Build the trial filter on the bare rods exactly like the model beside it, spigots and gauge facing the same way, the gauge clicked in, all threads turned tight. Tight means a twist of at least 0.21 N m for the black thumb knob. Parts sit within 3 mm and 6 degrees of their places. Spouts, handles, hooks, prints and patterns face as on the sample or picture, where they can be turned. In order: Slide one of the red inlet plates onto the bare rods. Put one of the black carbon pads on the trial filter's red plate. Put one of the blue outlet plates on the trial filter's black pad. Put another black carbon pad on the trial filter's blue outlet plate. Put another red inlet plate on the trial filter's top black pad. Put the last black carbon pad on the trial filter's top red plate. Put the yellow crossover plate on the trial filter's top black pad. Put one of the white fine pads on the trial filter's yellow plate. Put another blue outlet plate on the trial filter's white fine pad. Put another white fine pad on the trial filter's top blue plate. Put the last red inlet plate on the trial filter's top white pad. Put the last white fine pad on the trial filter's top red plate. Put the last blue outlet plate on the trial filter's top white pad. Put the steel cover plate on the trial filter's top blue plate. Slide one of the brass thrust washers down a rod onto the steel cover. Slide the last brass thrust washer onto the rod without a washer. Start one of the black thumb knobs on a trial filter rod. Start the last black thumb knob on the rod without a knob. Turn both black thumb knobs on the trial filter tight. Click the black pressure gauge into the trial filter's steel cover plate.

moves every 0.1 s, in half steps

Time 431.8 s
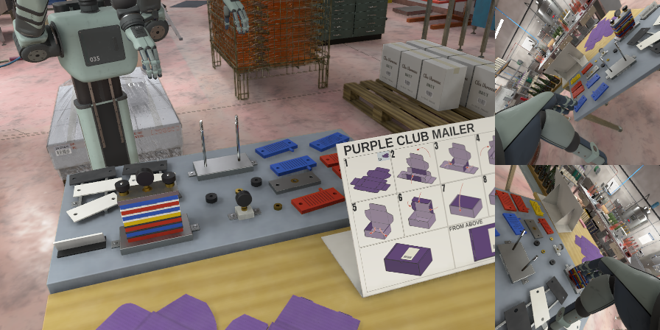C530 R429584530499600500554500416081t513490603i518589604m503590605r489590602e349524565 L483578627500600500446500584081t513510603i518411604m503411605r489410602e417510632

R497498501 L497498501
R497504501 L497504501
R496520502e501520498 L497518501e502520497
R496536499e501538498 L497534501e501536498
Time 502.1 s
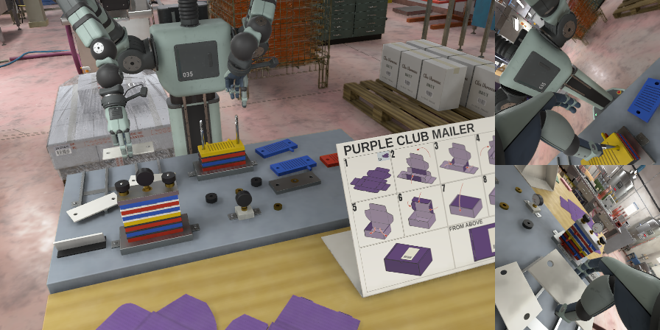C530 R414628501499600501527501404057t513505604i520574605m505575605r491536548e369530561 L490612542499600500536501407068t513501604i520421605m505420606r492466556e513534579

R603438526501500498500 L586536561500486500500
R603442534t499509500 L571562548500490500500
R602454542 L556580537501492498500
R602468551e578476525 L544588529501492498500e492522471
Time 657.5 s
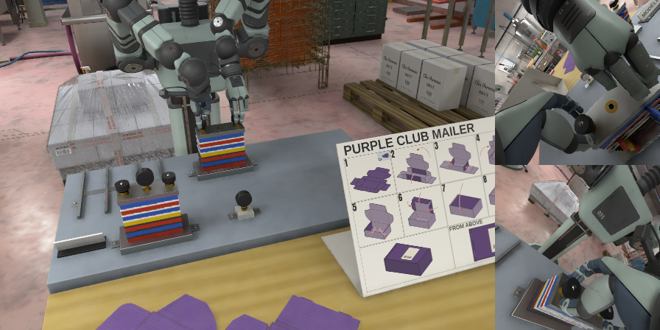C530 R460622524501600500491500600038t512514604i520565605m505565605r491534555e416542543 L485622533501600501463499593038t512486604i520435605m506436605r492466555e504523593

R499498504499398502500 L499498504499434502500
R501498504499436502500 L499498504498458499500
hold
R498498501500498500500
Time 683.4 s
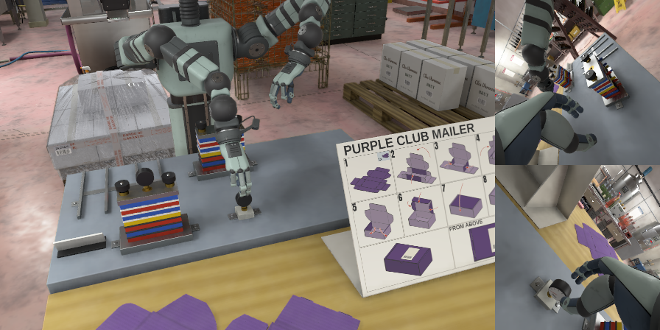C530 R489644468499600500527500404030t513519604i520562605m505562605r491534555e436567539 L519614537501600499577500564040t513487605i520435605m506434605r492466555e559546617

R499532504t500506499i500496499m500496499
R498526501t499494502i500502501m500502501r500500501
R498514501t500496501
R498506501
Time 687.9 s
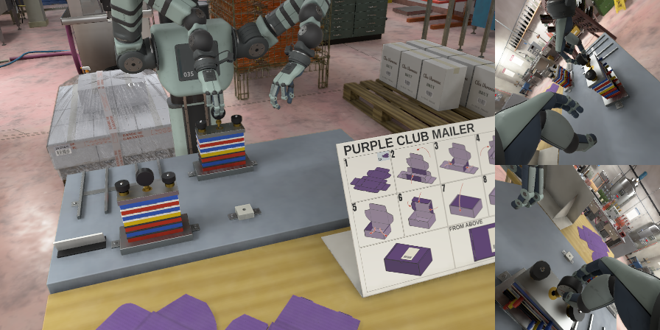C530 R472615528500600500527501404014t513525604i520551606m505552605r492536547e413524566 L519614537501600500577499564040t513487605i520435605m506434605r492466555e559546617

Ri499493497
R498498501
Rt502513496i498492497
Rt502516495i498491497m500495498
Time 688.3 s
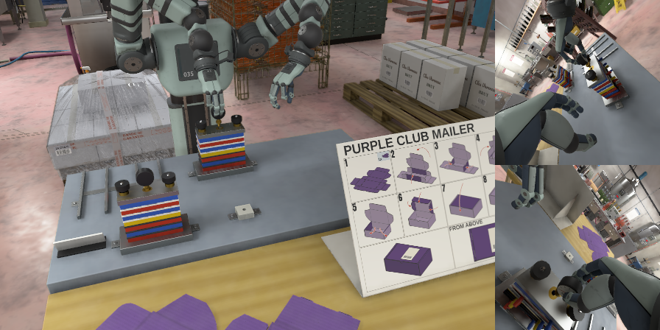C530 R472615528500600500527501404014t513525604i520551605m505552605r492536547e413524566 L519614537501600500577500564040t513487605i520435605m506434605r492466555e559546617

Rt502518494i498490496m500493497
Rt502519493i499489496
hold
R498498501500502500500
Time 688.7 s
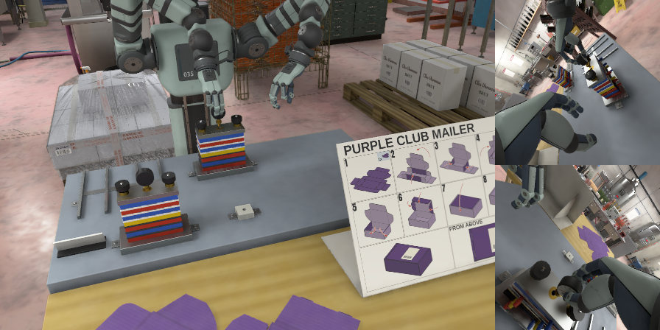C530 R472615528500600501527501404013t513525604i521551605m505552605r492536547e413524566 L519614537501600500577500564040t513487605i520435605m506434605r492466555e559546617

R498500501
R499500502498504501500
hold
R498502501500502500500
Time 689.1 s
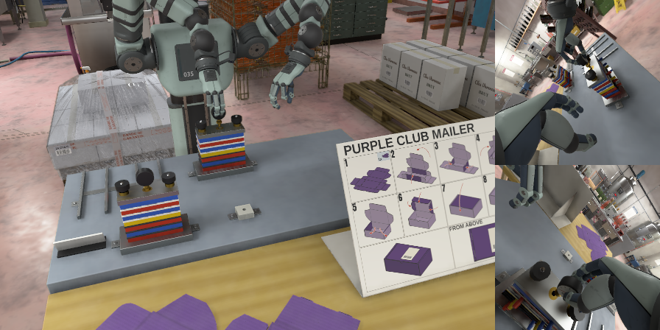C530 R472615528499600500525500403013t513525604i521551605m505552605r492536547e415524566 L519614537501600500577500564040t513487605i520435605m506434605r492466555e559546617

R498506501t503517494
R498508501
R498506501
R498506501
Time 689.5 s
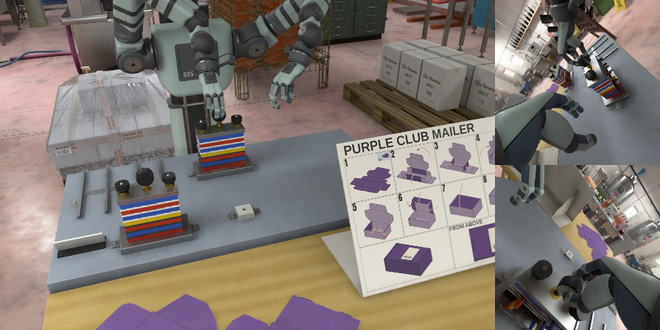C530 R472617528499600500525500403013t513525604i521551605m505552605r492536547e415524566 L519614537501600500577499564040t513487605i520435605m506434605r492466555e559546617

R498506501
R498504501
hold
hold
hold
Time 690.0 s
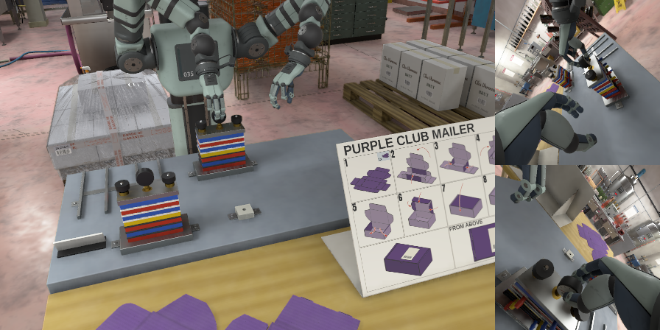C530 R472618528499600500525500403013t513525604i521551605m505552605r492536547e416525565 L519614537501600500577500564040t513487605i520435605m506434605r492466555e559546617

R498504501500502500500
R498512501
R498514501
R496516501500502500500
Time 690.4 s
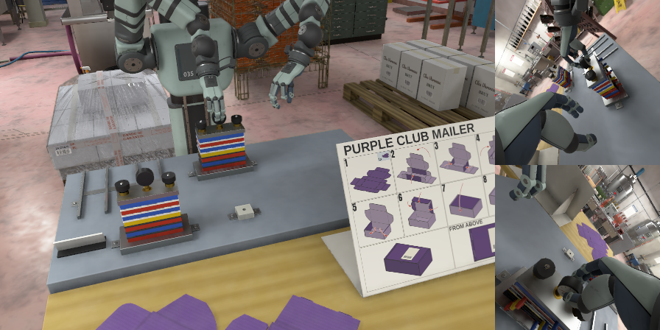C530 R472619528499600500524500403013t513525604i521550605m505551604r492536547e417525565 L519614537501600499577500564040t513487605i520435605m506434605r492466555e559546617

R496522501t503519493 L498500499
R498526501t504521492i497489496m499493497
Rt503525491i497487496m499490496
Rt504529488i497485494m499488495
Rt505532485i497483493m500487494
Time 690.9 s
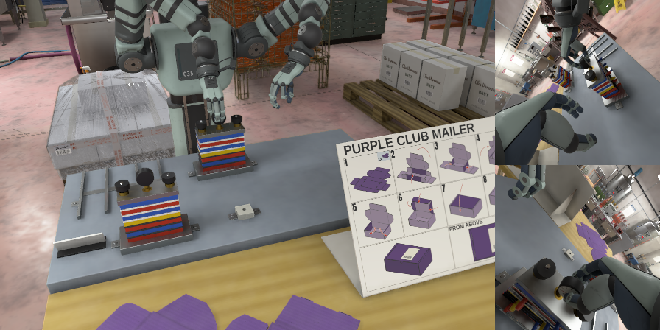C530 R473620528500600499523499403012t511525604i520549605m505550604r492536547e418526564 L519614537501600499577500564040t513487605i520435605m506434605r492466555e559546616

Rt505531486i497485493
R495522503t505529487i498486494m499489495
Rt505528489m498490496
R493520502t504527489i500487495m499491496
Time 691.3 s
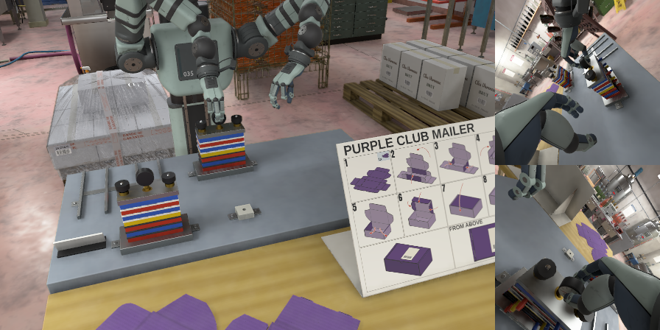C530 R473620528500600499523499403012t511525604i518549605m505550603r492536547e418526564 L519614537501600499577500564040t513487605i520435605m506434605r492466555e559546616

R493514502t505526490i500487495
R493506502i500488495
R495500503t504525491m499491497
R497496503t503523492i498489496m499492497
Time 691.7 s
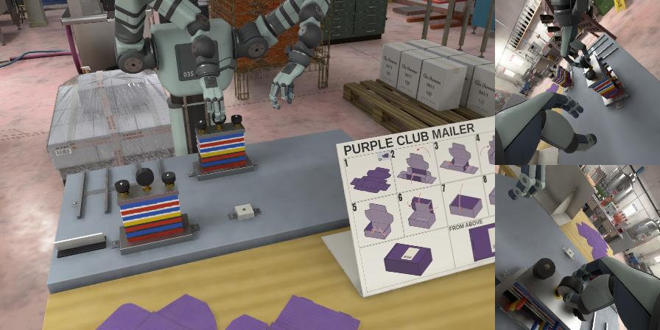C530 R472620528499600500523500403013t512525604i520549605m506550604r492536547e417526565 L519614537501600500577499564040t513487605i520435605m506434605r492466555e559546616

R497496503t502522493
Rt502520494i498490497m499493497
Rt502517495i498491497
Rt502514496i499492497m500495498
Rt501510497i499494498m500496498
Rt501508498m500497499
hold
R498498501t501511497i498492498m500495498
R498496501t501513496i498492497m500494497
Rt501515496i498491497m500493497
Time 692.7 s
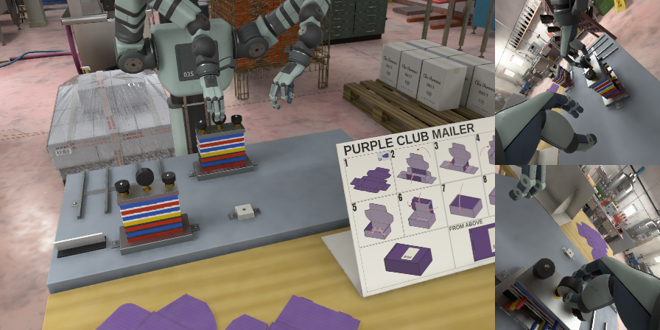C530 R472619528499600500523500403014t512524604i519550606m506551605r492536547e417525565 L519614537501600500577500564040t513487605i520435605m506434605r492466555e559546617

Rt501514496i499491497
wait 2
R496498501t500507499i499496499m500497499
R498500501t499500500i499500500m499500500
Rt500499500i499501500m500501500
hold
Ri500501500m500501500
Rt500499500i500501500m500501500
R495498503t500495500i500505500m500505500
